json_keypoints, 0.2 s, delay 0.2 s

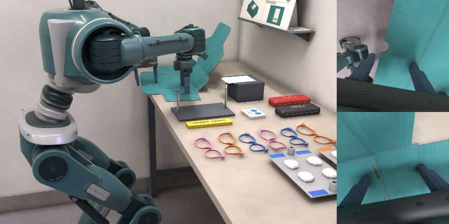R 461 122 15, 2 0 -100, -29 -96 0, 99. L 348 275 11, 9 -2 -100, 97 -23 9, 70. Base. Camera -207 -1229 484, 37 85 -36, 91 -40 -1
{"right": {"points": [458.8, 123.0, 134.7, 478.0, 179.7, 14.8, 443.8, 65.2, 14.7]}, "left": {"points": [337.0, 277.5, 130.9, 391.2, 265.1, 15.4, 304.0, 285.5, 7.3]}, "base": [0.0, 0.0, 0.000]}

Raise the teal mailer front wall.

{"right": {"points": [454.8, 124.4, 113.7, 470.8, 181.5, -6.7, 438.9, 65.8, -5.9]}, "left": {"points": [353.7, 280.1, 132.1, 404.9, 261.3, 16.1, 317.4, 281.3, 9.2]}, "base": [0.0, -0.2, 0.000]}
